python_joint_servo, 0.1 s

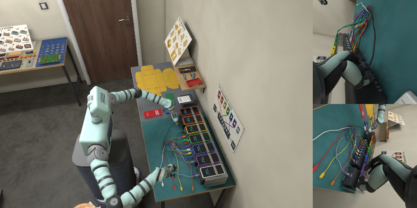R joints 53 81 -48 110 99 -44 -38, 531 -266 225, 56 -11 -82, 20 98 0, 11, tips 15 23 91, 14 56 92, 6 37 63. L joints 48 53 -50 67 115 -47 -76, 600 283 36, 44 7 -89, -16 99 0, 2, tips 15 -26 90, 16 -44 91, 6 -38 54. Torso joints 281. Base. Camera 446 -914 1635, -2 67 -75, 100 -1 -3
right.servo_j([0.920, 1.410, -0.842, 1.926, 1.731, -0.769, -0.664])
right.gripper.move(0.011)
right.move_thumb(0.015, 0.023, 0.091)
right.move_index(0.014, 0.056, 0.092)
right.move_middle(0.006, 0.037, 0.063)
left.servo_j([0.835, 0.917, -0.878, 1.175, 2.003, -0.828, -1.326])
left.gripper.move(0.002)
left.move_thumb(0.015, -0.026, 0.090)
left.move_index(0.016, -0.044, 0.091)
left.move_middle(0.006, -0.038, 0.054)
torso.move(0.281)
base.move(0.000, 0.000, 0.000)

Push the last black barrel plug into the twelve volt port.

right.gripper.move(0.010)
right.move_thumb(0.014, 0.023, 0.091)
right.move_index(0.014, 0.055, 0.091)
left.servo_j([0.835, 0.913, -0.872, 1.167, 2.009, -0.830, -1.336])
left.gripper.move(0.000)
left.move_thumb(0.015, -0.030, 0.089)
left.move_index(0.017, -0.041, 0.089)
